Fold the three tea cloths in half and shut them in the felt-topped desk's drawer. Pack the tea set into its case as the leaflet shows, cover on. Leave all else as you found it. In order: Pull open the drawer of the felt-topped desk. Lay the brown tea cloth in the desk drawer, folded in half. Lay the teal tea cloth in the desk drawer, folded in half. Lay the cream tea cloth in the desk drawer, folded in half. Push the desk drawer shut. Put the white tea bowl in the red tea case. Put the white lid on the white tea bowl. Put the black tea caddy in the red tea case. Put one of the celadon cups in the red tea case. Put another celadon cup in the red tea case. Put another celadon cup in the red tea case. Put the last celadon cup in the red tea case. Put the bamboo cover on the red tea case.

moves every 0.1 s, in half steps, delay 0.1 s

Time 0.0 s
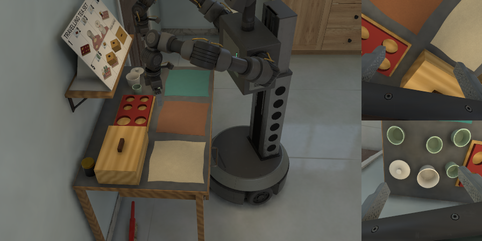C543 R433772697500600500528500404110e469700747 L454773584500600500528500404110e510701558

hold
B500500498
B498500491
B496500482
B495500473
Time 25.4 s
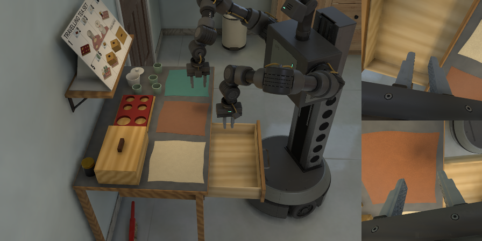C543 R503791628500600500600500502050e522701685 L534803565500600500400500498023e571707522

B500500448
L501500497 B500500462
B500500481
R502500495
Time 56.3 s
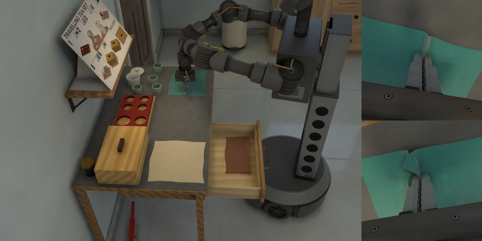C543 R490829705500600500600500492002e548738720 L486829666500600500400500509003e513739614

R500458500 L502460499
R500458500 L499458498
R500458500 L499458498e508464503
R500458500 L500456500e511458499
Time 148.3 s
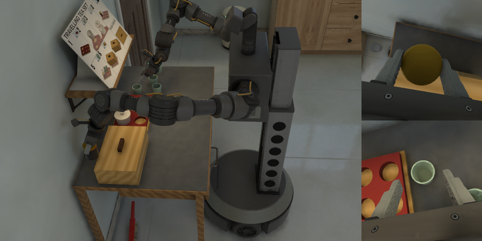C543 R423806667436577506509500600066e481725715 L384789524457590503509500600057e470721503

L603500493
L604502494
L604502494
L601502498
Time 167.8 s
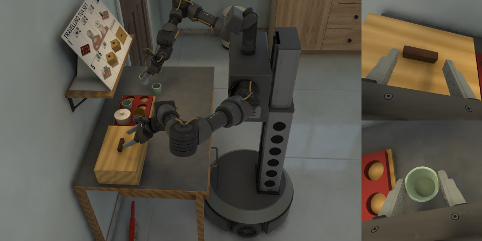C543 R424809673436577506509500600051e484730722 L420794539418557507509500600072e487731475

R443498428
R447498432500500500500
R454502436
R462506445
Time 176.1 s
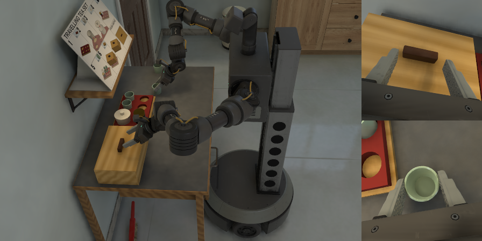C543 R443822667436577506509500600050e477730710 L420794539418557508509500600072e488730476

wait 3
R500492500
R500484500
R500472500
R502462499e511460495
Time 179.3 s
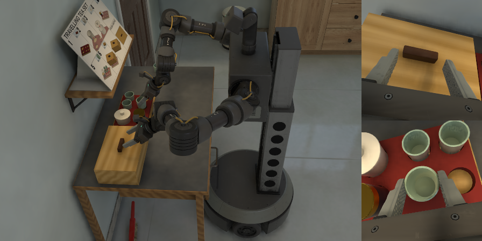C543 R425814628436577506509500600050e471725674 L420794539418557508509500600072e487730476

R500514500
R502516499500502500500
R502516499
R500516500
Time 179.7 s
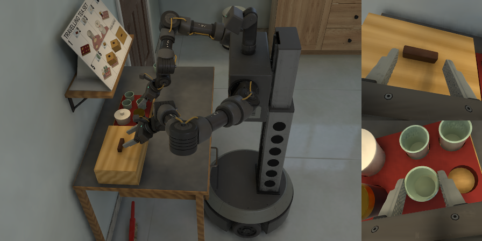C543 R425818628436577506510500600050e470728673 L420794539418557508509500600072e487730476

R500512500
R500508500
hold
hold
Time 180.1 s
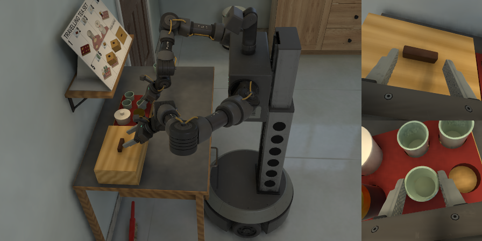C543 R425819628436576506510500600050e470730673 L420794539418557508509500600072e487730476

hold
R500502500500500500513
R500500500
hold
hold
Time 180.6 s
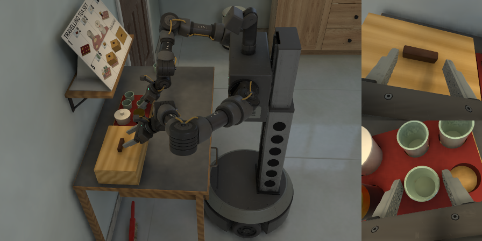C543 R425819628436576506510500600063e470730673 L420794539418557508509500600072e487730476

hold
R503494501
R504486500
R511476499
R513466500
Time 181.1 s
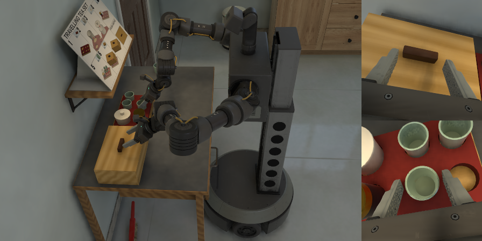C543 R426817628436577506510500600063e470728673 L420794539418557508509500600072e487730476

R518462509500498500500e512462507
R520462524
R522470545
R520480566
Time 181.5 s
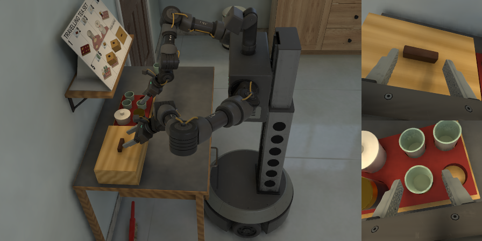C543 R429810631436576506509500600063e472722675 L420794539418557508509500600072e488730476

R520492583
R520498597
R523502602
R523502602e528496600
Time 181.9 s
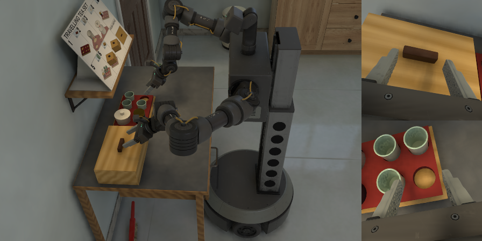C543 R433809647436576505509500600063e474719690 L420794539418557508509500600072e488730476

R523502602
R523502602
R523502602
R521502603
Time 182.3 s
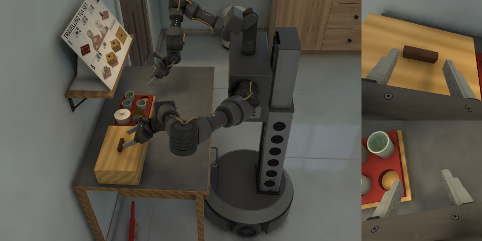C543 R438809670436576505509500600063e484721717 L420794539418557508509500600072e488730476

R521502603
R523502602e580522610
R523502602e589526606
R523500602
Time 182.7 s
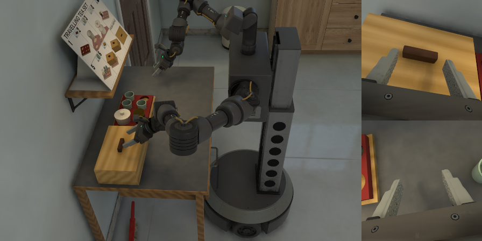C543 R443809691436576506509500600063e499726739 L420794539418557508509500600072e488730476

R523502602
R521502599
R516506588
R508512572
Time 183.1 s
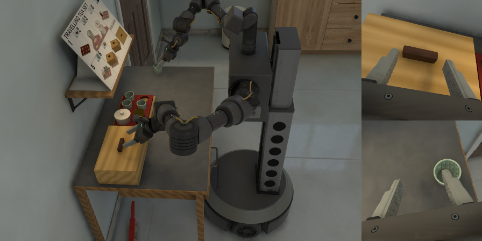C543 R446810708436577505509500600063e515732754 L420794539418557508509500600072e488730476

R498520552
R491526531
R485530516
R481534507
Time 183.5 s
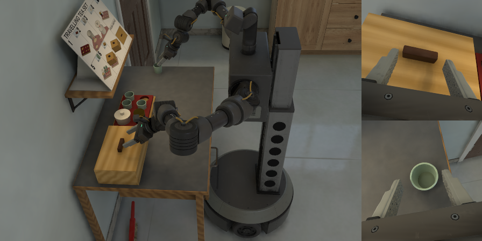C543 R445815718436577506509500600063e526740761 L420794539418557508509500600072e488730476

R481532502e481508493
R485528501
R489518501
R493514499
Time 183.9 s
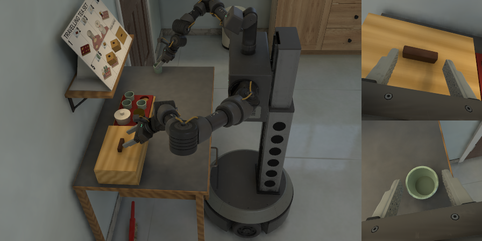C543 R442820718436577506509500600063e523742760 L420794539418557508509500600072e487730476

hold
hold
hold
R500500500500500500497
hold
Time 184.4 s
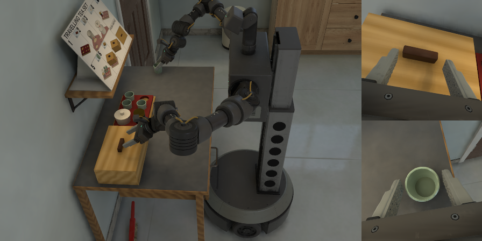C543 R442821718436577506509500600063e522743759 L420794539418557508509500600072e487730476

hold
R500498500500500500497
hold
R500498500500500500497
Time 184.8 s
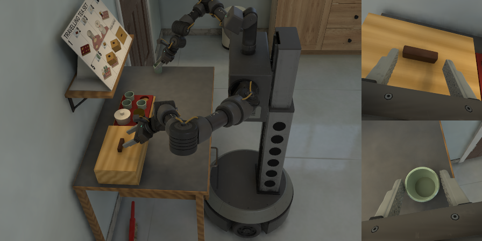C543 R442821718436577506509500600057e522743759 L420794539418557508509500600072e487730476

hold
R500500500500500500497
hold
R500500500500500500497
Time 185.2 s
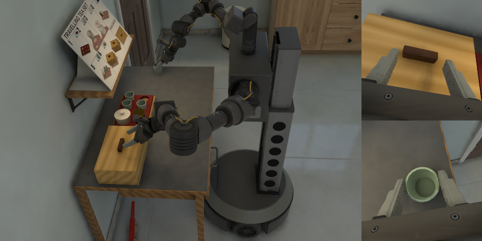C543 R442821718436577506509500600051e522743759 L420794539418557508509500600072e487730476

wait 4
R500494500500500500497
R500486500
R500472500
R501460497
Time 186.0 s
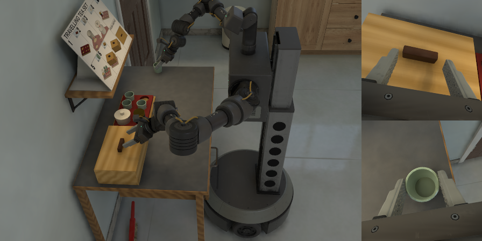C543 R442820718436577506509500600051e523742759 L420794539418557508509500600072e487730476

R499454489
R497456475
R492468455
R486478438
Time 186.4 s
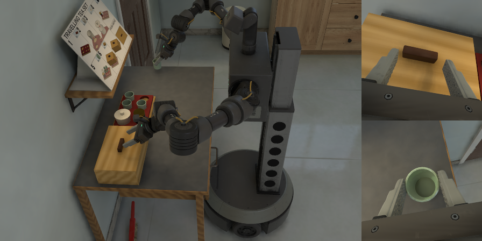C543 R441811715436577505509500600051e522738759 L420794539418557507509500600072e487730476

R482490422e419462442
R482496411e411460430
R479498406
R480500408
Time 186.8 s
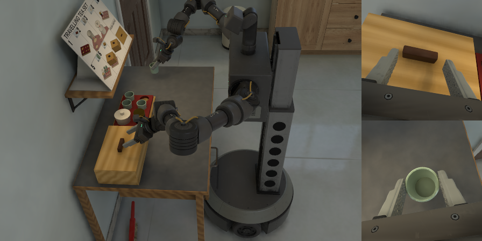C543 R437809697436577506509500600051e503729745 L420794539418557507509500600072e487730476

R480500408
R481500405
R481498405e429478399
R481498405e437478397
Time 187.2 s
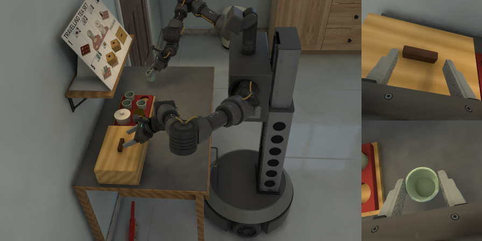C543 R433809678436577506509500600051e488725727 L420794539418557507509500600072e487730476

R480498408e445482395
R480500408
R481502409
R483502415
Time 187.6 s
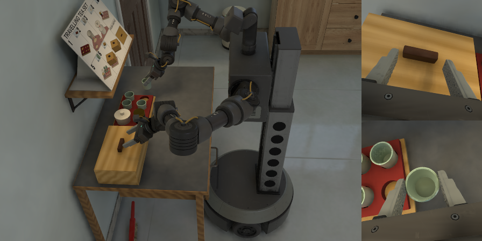C543 R429810660436577506509500600051e478723707 L420794539418557507509500600072e487730476

R487504426
R490508443
R493512459
R496514473
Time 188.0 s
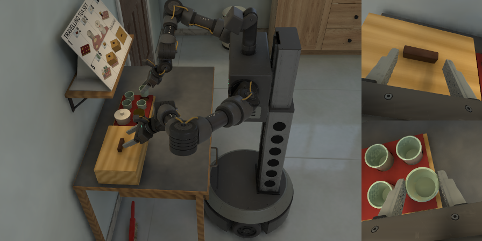C543 R427811648436577506509500600051e474724696 L420794539418557507509500600072e487730476

R498512483
R500506491
R500502496
hold
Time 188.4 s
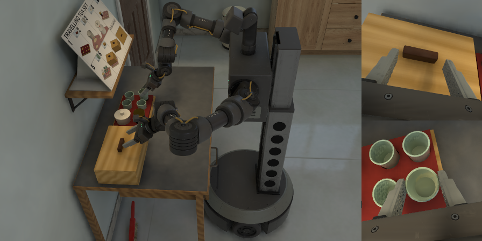C543 R427813645436577506509500600051e473726692 L420794539418557508509500600072e487730476

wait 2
R501502502
R501504502
R499510503
R498512501
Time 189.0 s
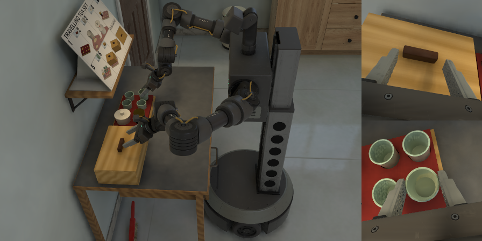C543 R427813645436577506509500600051e473726692 L420794539418557508509500600072e488730476

R500516500
R502516499
R502516499e497506488
R500514500e497504490
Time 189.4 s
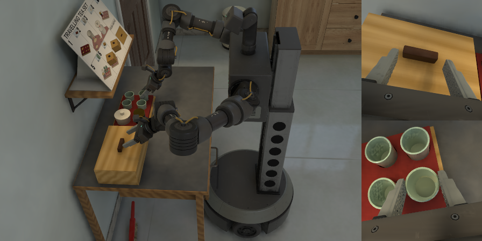C543 R426817645436577506509500600051e472729691 L420794539418557508509500600072e488730476

R500510500e497506495
R501508502
hold
hold
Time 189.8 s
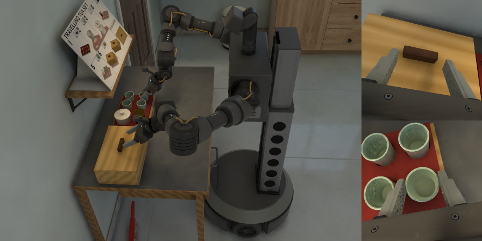C543 R426818645436576506509500600051e471729691 L420794539418557508509500600072e487730476

R501504502502500499500
hold
hold
R501502502500500500506
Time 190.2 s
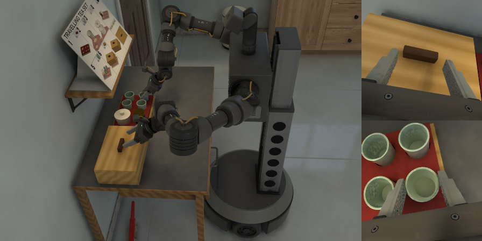C543 R426818645436576506509500600051e471729691 L420794539418557508509500600072e488730476

R501500502
hold
hold
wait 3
R502494499 L500500500500500500514
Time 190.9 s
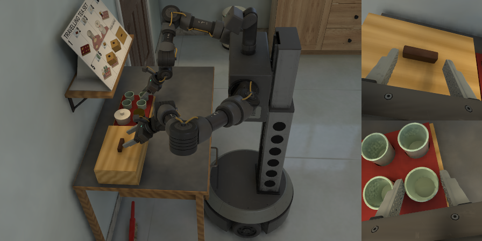C543 R426818645436576506509500600057e471729691 L420794539418557508509500600072e487730476

R504486498
R506474499 L498502501
R509464500
R514456511499500498500 L498504501
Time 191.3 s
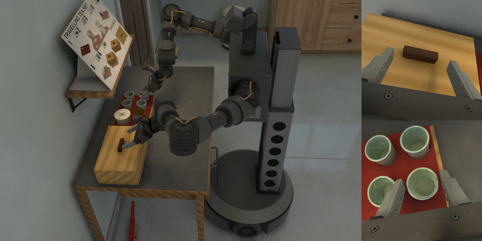C543 R427815645436576506509500600057e472727691 L419795539418557508509500600086e487731476

R518454524 L498504501
R523460547501502497500 L496506502
R525466566 L496506502
R528472586500500496500 L496508502
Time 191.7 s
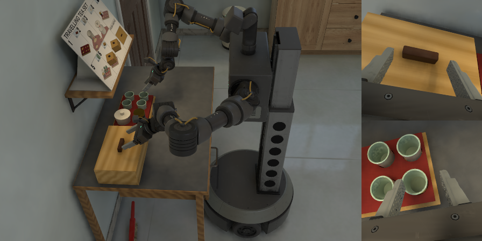C543 R431807651437577506509499600057e475720696 L419795539418557508509500600086e487731476

R532476598e551482606 L496506502
R532478604500500496500e560486611 L496506502
R532478604500500496500e568490609 L496506502
R532478602500500496500 L496508500
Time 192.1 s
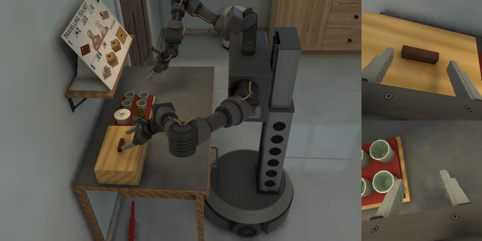C543 R438801673439579506509499600057e488716721 L418797539418557508509500600086e486733476

R532480602500500496500 L496508500
R532480602 L496508500
R530480599498502496500 L494506501
R529482593500502496500 L492508502
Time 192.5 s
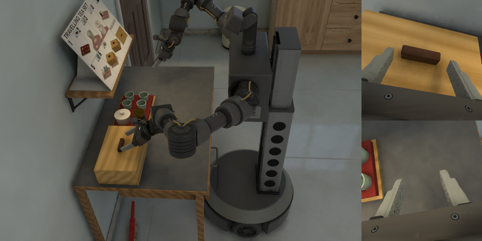C543 R443797691440580506509500600057e501718737 L417799539418557508509500600086e486734476

R526484585499500494500e585516566 L489510501
R521486576499500494500 L487514500
R517488572499500494500 L485514501
R517490567 L485514501
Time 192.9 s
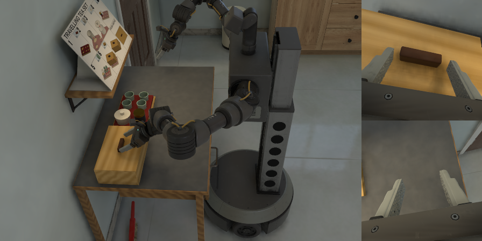C543 R448794707444582505509500600057e518722752 L415801540418557507509500600086e485736476

R517490567500500496500 L484514503
R516492561500500496500 L486512502
R514492551500500496500 L487510502
R509494538 L491508500
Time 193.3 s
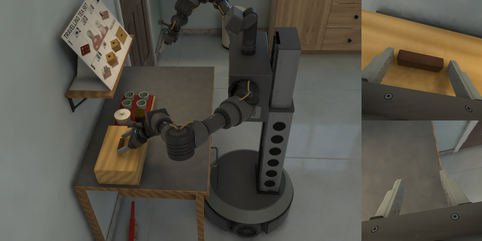C543 R452793721446584505509500600057e532728760 L411804540418557507509500600086e484739477

R507496523501502497500
R503498512 L497502499
hold
hold
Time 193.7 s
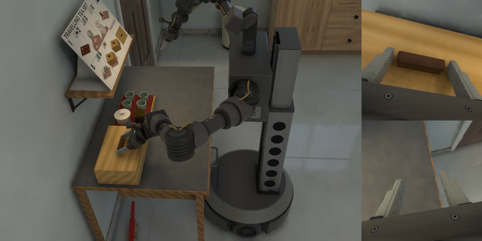C543 R453792724447585505509500600057e534729761 L411804540418557508509500600086e484739477

hold
L500498500500500500460
L500498500500500500460
L500500500500500500460
L500500500500500500460
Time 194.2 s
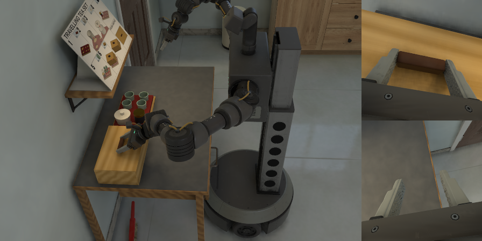C543 R453792724447585505509500600057e534729761 L410804540418557507509500600070e484739477

L500500500500500500490
L500500500500500500490
L500500500500500500490
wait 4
L500498500
L500494500
L500488500
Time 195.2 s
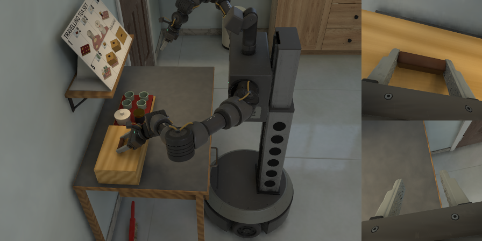C543 R453792724447585505509500600057e534729761 L411804540418557508509500600070e484739477

L500482500
L501474502
L503470501
L501460502
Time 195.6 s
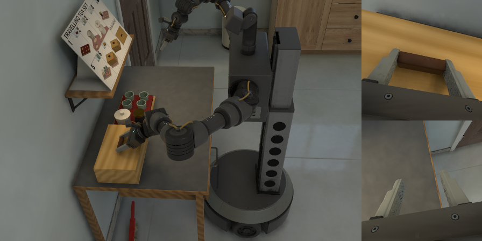C543 R453792724447585505509500600057e534729761 L410802540419558507509500600070e484738477

L500454500
L500450500
L503448501e507462505
L502444504
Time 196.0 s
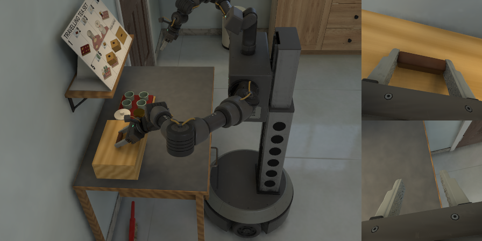C543 R453792724447585505509500600057e534729761 L410793540419558508509500600070e485731477

L501446506
L500450513
L501458521
L503468534
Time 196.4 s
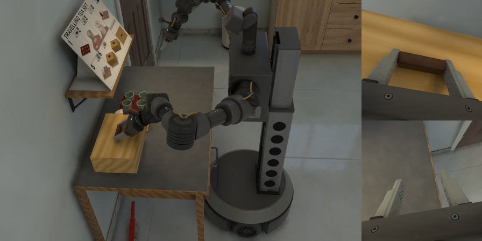C543 R453792724447585505509499600057e534729761 L410784541419557507509500600070e486725479

L503476543
L503484556
L504490563e464464568
L503496570e461466576
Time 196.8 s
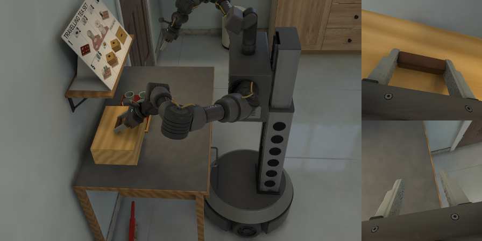C543 R453792724447585505509499600057e534729761 L411779551418557507509500600070e479717491

L503498572e465468579
L504498573
L505498571
L505498571
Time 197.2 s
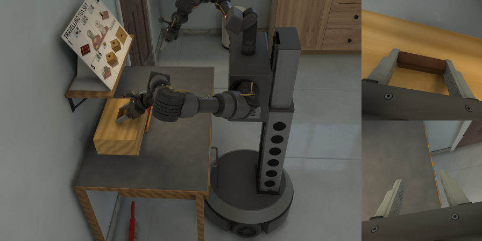C543 R453792724447585505509499600057e534729761 L411779565418557507509500600070e472712507

L505498571
L505498571
L504498573e488472590
L504498573e497464595
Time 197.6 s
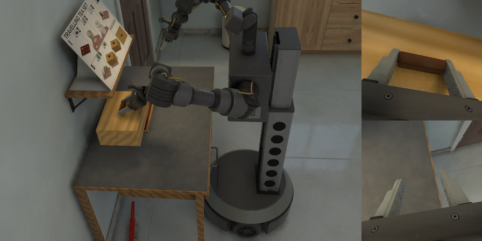C543 R453792724447585505509499600057e534729761 L412779577418557507509500600070e469710519

L505496571e500470589
L507498570e497486581
L505498571e497496577
L503498572e498500574
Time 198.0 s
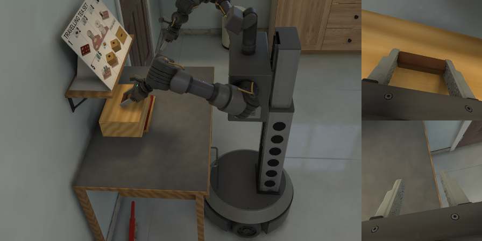C543 R453792724447585505509500600057e534729761 L413779593418557507509500600070e468705540

L503498572e507490579
L503496572e516482583
L506498568e516488579
L507498565e512500565
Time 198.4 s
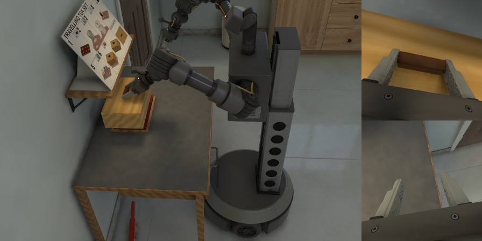C543 R453792724447585505509500600057e534729761 L413779607418557507509500600070e470703556

L504498558e506506555
L503498547e506508544
L503498539e506506535
L504498527e503506525
